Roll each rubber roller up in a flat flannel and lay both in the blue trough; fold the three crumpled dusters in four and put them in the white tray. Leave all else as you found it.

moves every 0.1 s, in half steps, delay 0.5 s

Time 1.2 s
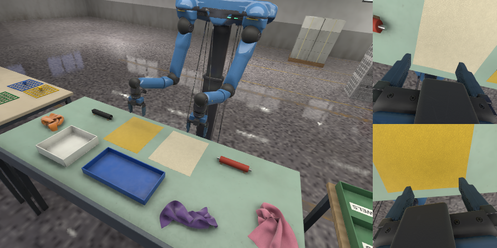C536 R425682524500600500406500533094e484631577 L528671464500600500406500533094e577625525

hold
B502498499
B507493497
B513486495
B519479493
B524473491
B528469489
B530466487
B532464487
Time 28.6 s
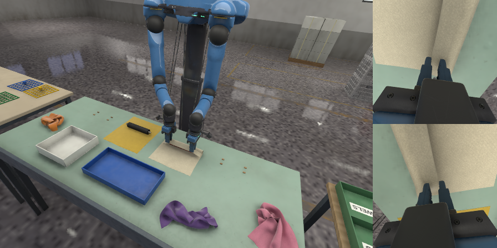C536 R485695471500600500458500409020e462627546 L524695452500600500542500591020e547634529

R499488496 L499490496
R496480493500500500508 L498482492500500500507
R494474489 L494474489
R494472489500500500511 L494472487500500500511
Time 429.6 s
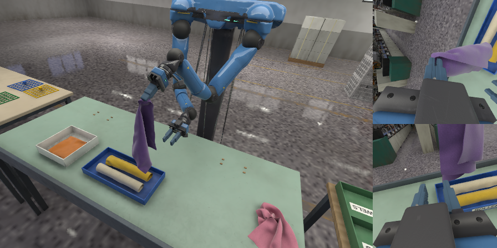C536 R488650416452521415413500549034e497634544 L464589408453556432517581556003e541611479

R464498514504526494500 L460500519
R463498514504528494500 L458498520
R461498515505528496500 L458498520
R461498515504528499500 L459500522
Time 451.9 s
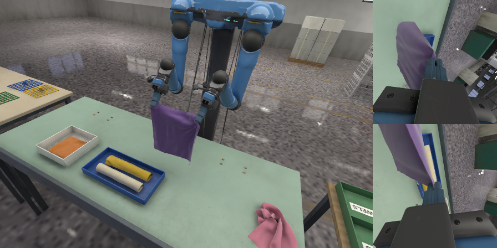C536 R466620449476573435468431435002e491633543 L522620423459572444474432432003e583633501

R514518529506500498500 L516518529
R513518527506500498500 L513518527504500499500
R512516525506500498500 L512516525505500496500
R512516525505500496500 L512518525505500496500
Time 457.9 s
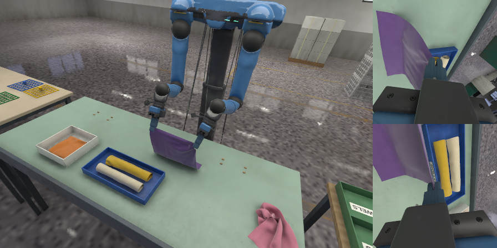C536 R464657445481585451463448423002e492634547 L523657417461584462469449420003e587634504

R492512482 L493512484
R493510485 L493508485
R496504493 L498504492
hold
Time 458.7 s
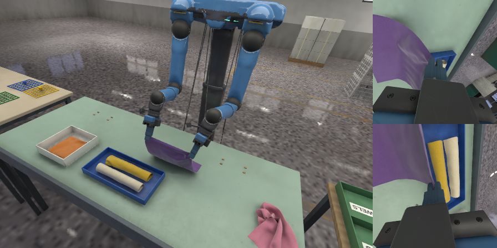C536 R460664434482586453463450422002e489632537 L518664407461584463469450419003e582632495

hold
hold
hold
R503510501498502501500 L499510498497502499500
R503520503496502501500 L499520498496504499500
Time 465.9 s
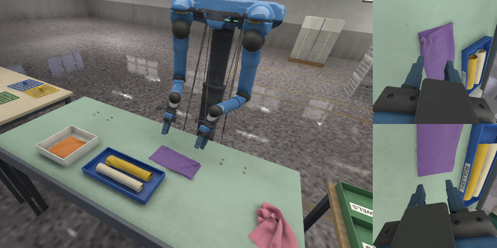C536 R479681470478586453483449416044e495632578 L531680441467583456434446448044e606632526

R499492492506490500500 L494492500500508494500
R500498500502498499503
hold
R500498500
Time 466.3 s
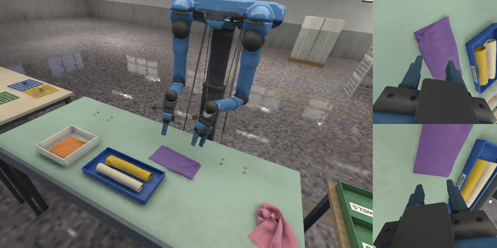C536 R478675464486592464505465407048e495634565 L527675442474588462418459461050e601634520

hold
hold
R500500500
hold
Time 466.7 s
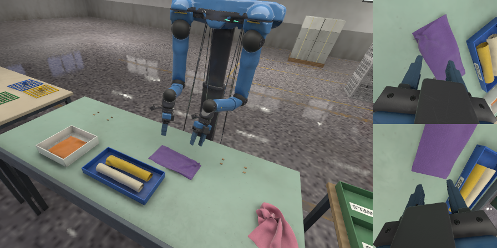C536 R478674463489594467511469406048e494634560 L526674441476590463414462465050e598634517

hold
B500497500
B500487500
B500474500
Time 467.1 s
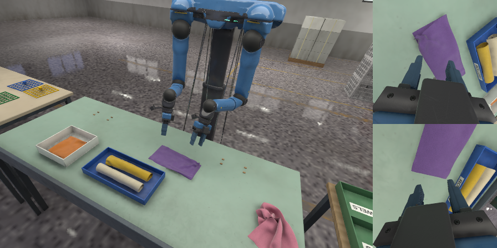C536 R478674463489594467511468406051e494634560 L526674441476590463414462465050e598634517

B500463500
B500457500
B500455500
B500459500
B500468500
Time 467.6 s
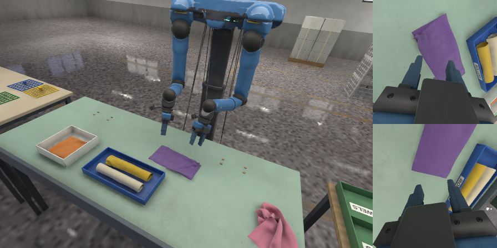C536 R478674463488594467511468406051e492634561 L526674442475590463414462465050e596634518

B500480500
hold
hold
hold
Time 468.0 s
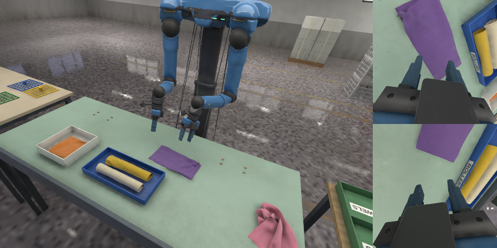C536 R459674471489594467511468406051e476634568 L507674450476590463414462465050e580634526

hold
hold
hold
hold
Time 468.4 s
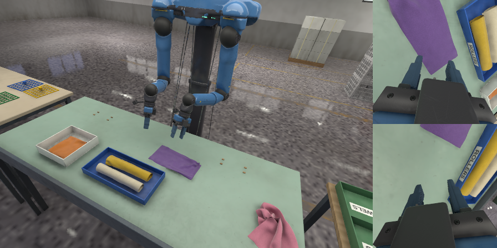C536 R450674476489594467511468406051e467634572 L498674455476590463414463465050e571634530

hold
hold
R514494479507492502500 L506496498499508496503
R524488458511482503504 L506490498498516492505
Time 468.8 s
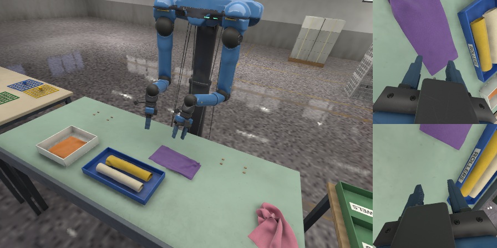C536 R451674475489594467511468406051e468634572 L500674454475590463414462465050e571634530

R528486445515476501500 L505488496499520490500
R530486438517474501508 L507488496498522488509
R535482434517472501500 L509486495498524486500
R541480432517468501511 L511486494498526486503
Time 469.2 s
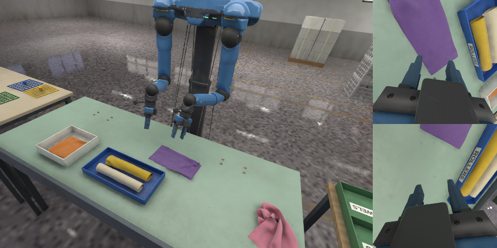C536 R451674475489594467511468406051e467634572 L499674454476590463414462465050e571634530

R542480434516468499500 L511486496498528486500
R542482436518468498503 L510484497498528486503
R544484442516470497500 L507484496498526486500
R545484445515470495503 L507486496498526486503
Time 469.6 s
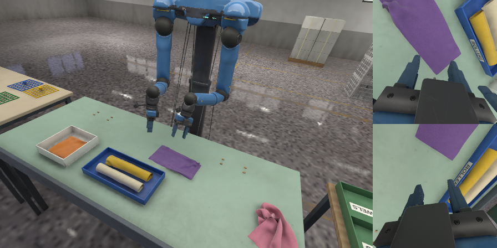C536 R457671464492597476527479406051e466633555 L501671453477591465408468479059e570634529

R546486454515470495500 L506488494498526488500
R551488456513470496503 L503486491498526488503
R554488459513468494500 L502486487498528486500
R556488459513468494503 L499486485499530485503
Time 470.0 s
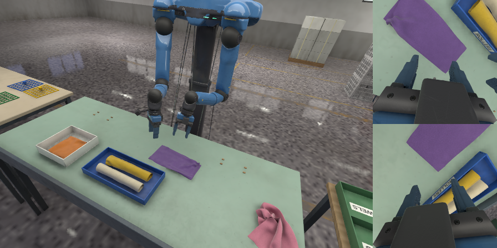C536 R466667449496599488549492413065e467627534 L503668452480592468402479500065e568634527

R553490462513470494500 L499488484500528487500
R551490464510472492500 L498490482498526488500
R543492469508478493500 L497490484499522490500
R533494479506482494500 L497490490499516492500
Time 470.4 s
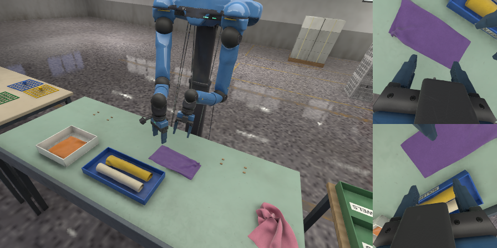C536 R477664438501600500568499427071e471618517 L504665451483594470403488520071e566634525

R518496490 L499494496501510496500
R505496496500498500503 L500498500499504498503
R500498500500500500500
hold
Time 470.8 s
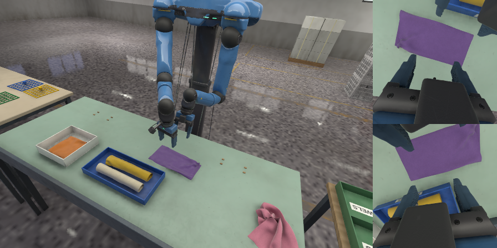C536 R489662429505599511583502445074e476605502 L504663447486595472409498541074e562634520

hold
hold
hold
R501502502 L500504500
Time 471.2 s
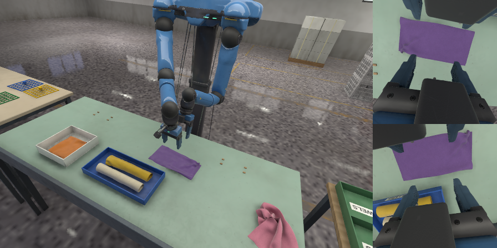C536 R493662426506599514588502452074e478598497 L504662446488596474413502548074e560634518

R501512502e501516502 L500512500e499514498
R500526500e500530500 L500526500e499528498
R498540501e500538500 L500538500e500538500
R499548498e499538498 L500548500e503540501
R500552500e499540498 L500552500e503542503
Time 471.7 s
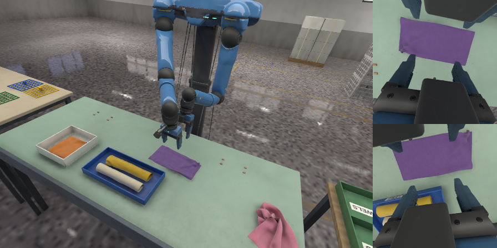C536 R493662426506599514588501452077e478598497 L504662446488596473412502548077e560634518

R500544500e500542500 L500544500e500540500
R500538500e500542500 L501538502e500540500
R500536500e500542500 L501538502e500540500
R500540500e500542500 L501540502e500540500
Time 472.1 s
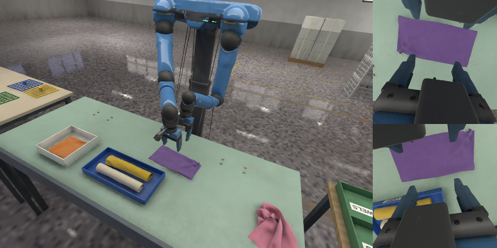C536 R493667426506599514588501452077e478603497 L504667446488596473412502548077e560639518

R500542500e500542500 L500542500e500540500
R500540500e500542500 L500540500e499540498
R500538500e500542500 L500538500e499540498
R501538502e500542500 L500538500e499540498
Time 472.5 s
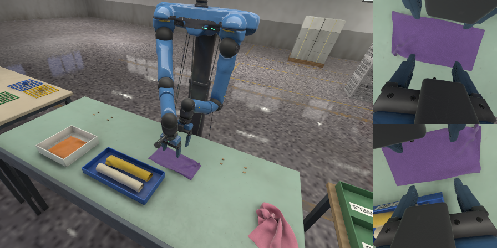C536 R493677426506599514588501452077e478612497 L504677445488596473412502548077e560649518

R501532502e501542502 L500532500e497540497
R500520500e501536502 L500520500e496534495
hold
hold
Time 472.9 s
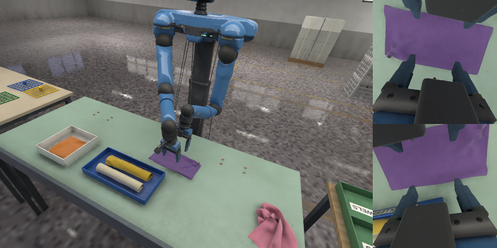C536 R493687426506599514588501452077e478621497 L504687446488596473412502548077e560658518

hold
hold
hold
R498518501 L494518496502500499500
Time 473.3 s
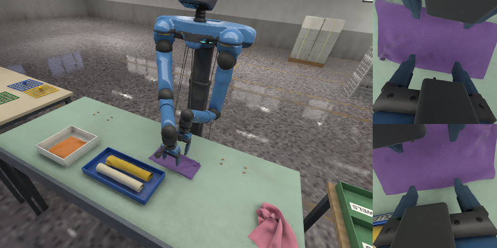C536 R493694426506599514588501452077e478630497 L504694446488596473412502548077e560666518

R497536503502500499500 L489534491
R495540504503500497500 L486538488502500499500
R494536502 L489536491502500499500
R496528501 L494528496
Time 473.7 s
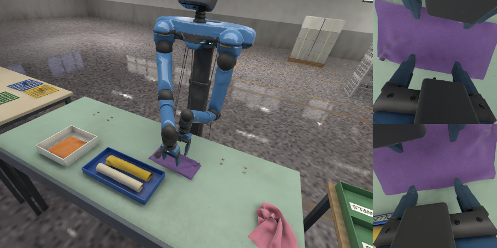C536 R493694426506599514588501452077e478630497 L504694446488596473412502548077e560667518

R500518500 L500518500
R502512499 L501512502
R503512501 L500510500
R501510502 L500508500
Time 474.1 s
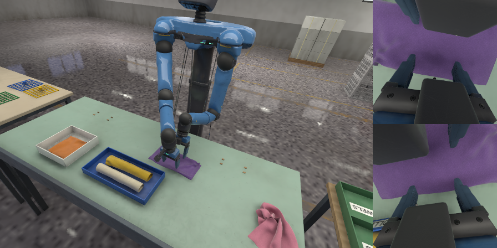C536 R493700427507598516588501452077e477629496 L502700444488596475412502548077e559666517

R500508500 L500510500502500499497
R498508501500500500497
L502510499
R498508501503500501500 L502510499499500498496
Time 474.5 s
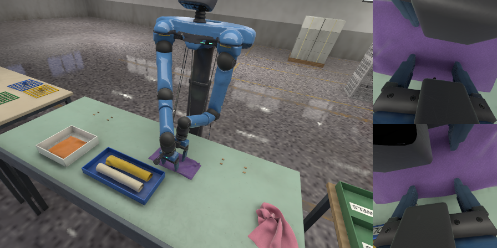C536 R492705427508598516588501452077e477627494 L501705443488596475412502548077e559666517

R498508501503500501509 L502510499
L502510499499500498503
hold
hold
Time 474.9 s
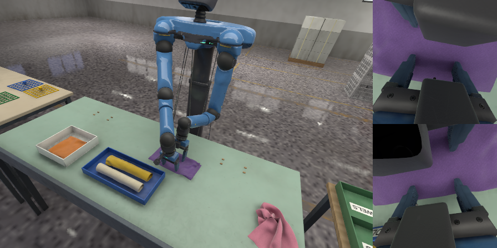C536 R492706427508599515588500452077e477626494 L501705443487596476412501548077e559666516

R499508503503500501490 L503510501501500497492
R501508504503500501490 L503510501501500497490
R502508506501500502490 L503510503499500498490
R500508506501500502490 L504508505499500496490
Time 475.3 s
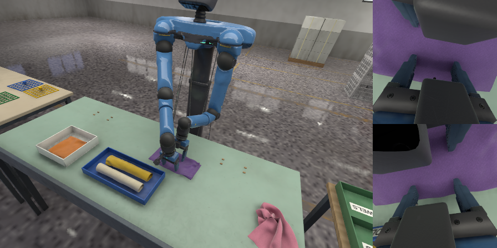C536 R492706427508599515588500452076e477626493 L501705443487596475412500548073e559666517

R501506508503500501490 L504508505501500496490
R501506508503500501490 L503510503501500497490
R501506508 L503508503501500497490
R500506506502500499490 L506508504499500498490
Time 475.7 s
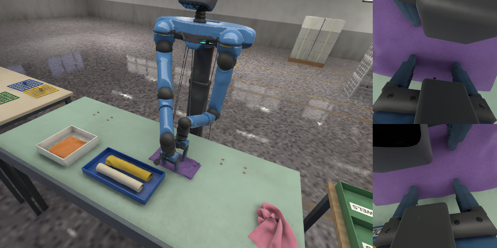C536 R493706427508598515588500452067e477626493 L501705443487596476412500548076e559666517

R500506506502500499490 L504508505499500498490
R500506506503500501490 L504508505501500497490
R501506508503500501490 L504508505501502497490
R501506508502500499490 L505508503499500498490
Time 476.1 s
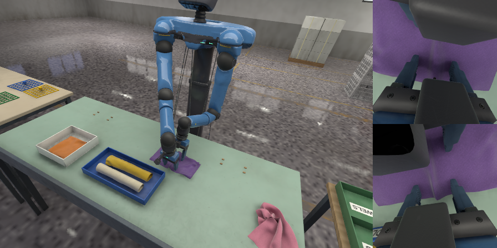C536 R493706427508599515588501452056e477628495 L501705444487596475412501548058e559667517

L505508503499500498490
R502506506 L503508503501500497490
R501506504503500501490 L503508503501500497490
R499506503503500501490 L503508501499500498490
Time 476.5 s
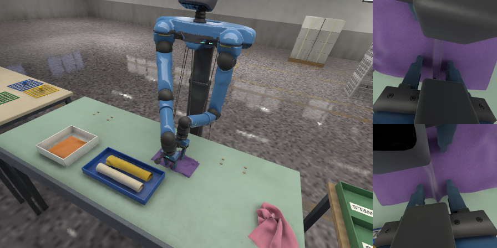C536 R493706428508599515588500452046e477630496 L501705445487596475412501548046e560667518

R499506503500500500490 L503508501501500497490
R499506503500500500490 L503508501502500499491
R499506503503500501492 L502508499500500500492
R499506503503500501492 L502508499500500500494
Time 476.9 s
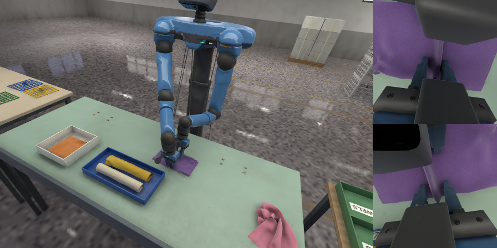C536 R493706429508599515588500452036e477631497 L502705446488596475412501548026e560667519

L503508501502500499495
L502508499502500499494
hold
hold
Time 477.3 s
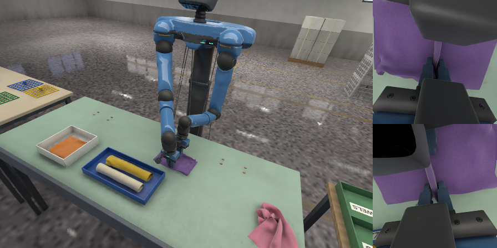C536 R494706429508599515588500452017e478631498 L502705446488596475412501548012e560667519

hold
R499500503 L503502501
R499496503 L503498501499500498490
R500490500500502500495 L500492500
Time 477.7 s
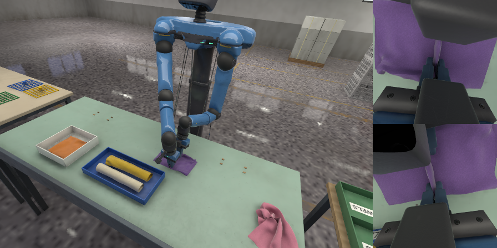C536 R494706429507599515588501452008e478631497 L502705446488596475412501548004e561667519

R500484500 L500484500
R500476500 L500476500
R499470498498500501500 L500472500
R499466498 L499468498498500501500
R497462497496498501500 L499464496495500504500
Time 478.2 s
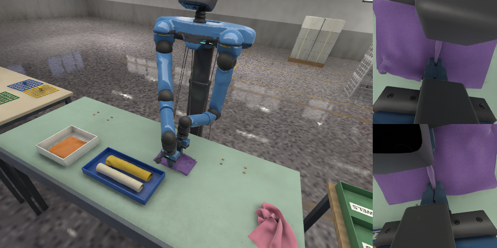C536 R493705429507598516588501452008e478632498 L502705446488596475412501548004e561667519

R497458497494498502500 L499462496495500504500
R499458496495500504500 L499464496494500502500
R497460497495502504500 L497464497494500502500
R497462497492502502500 L496466495492502502500
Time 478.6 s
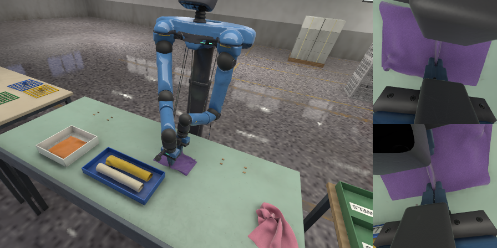C536 R493700429507599515587501451006e477633499 L502700446488596475412502548004e560667518

R495462497492502502500 L498468494492504502500
R495460497493502504500 L497468497491504505500
R495460497491504505500 L497468497489504506500
R493462498489506504500 L496470495489504504500
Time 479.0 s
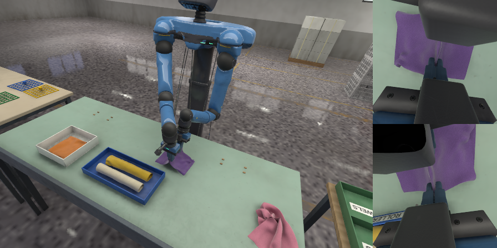C536 R493691428506599511588501452006e478635501 L502692445486595471412502548004e559667517

R493466498489506504500 L496472495490506503500
R491470497490506503500 L494474496490508503500
R489472497489510504500 L494476494489510504500
R487472500487514504500 L493480492488512502500
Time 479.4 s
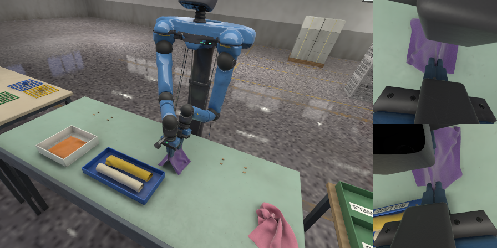C536 R492683428503600505587500450006e478637502 L501685444483592466413502550004e559666517

R485474501486516502500 L492482490485516501500
R482474502485520501500 L491482490484522501500
R478474505485524499500 L489482491483526499500
R477476506482528497500 L488482489480528498500
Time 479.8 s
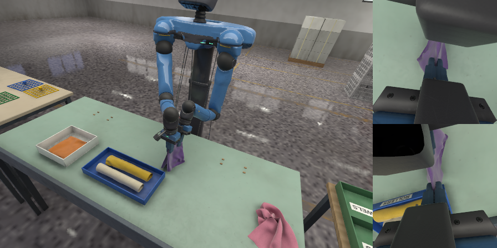C536 R491676427501600498585498447006e478639504 L500679443479589460415504553004e559667517

R476478504482530495500 L487484487480530498500
R474480504481530494500 L486486488480530496500
R473482507483532493500 L486486488481530494500
R473484507483532493500 L486486488481530494500
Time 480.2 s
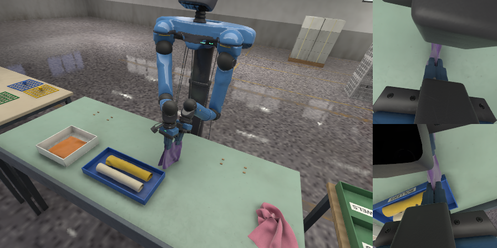C536 R487669427498599486577493436006e477642508 L498674440472584453423509563004e560667518

R473488507483530493500 L486486488482530491500
R471492509484528490500 L484486490484528490500
R472496511484526490500 L482488491486526490500
R472498511484526490500 L480488492487526487500
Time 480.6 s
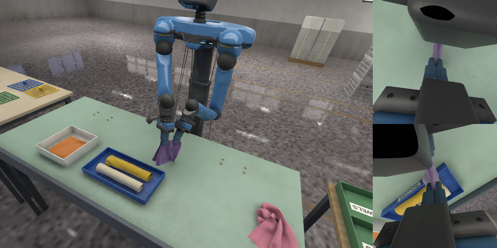C536 R482664428496596473560480423006e475647513 L495670438463577448439522576004e562667520

R468498511486528490500 L475488493487526485500
R464500512486530488500 L469488495487528485500
R463500514486528488500 L467488494485528486500
R463500514485528486500 L463488495485528486500
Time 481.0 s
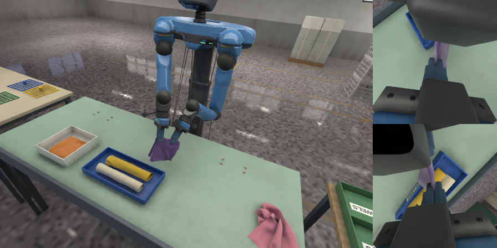C536 R475661430495592462540467414006e472651518 L492667435456573448459536584004e561667518

R463500514485528486500 L461488498485528486500
R463500516485528486500 L461488498485528486500
R465498516485526486500 L461490498485526486500
R464498514487524485500 L463490497487526485500
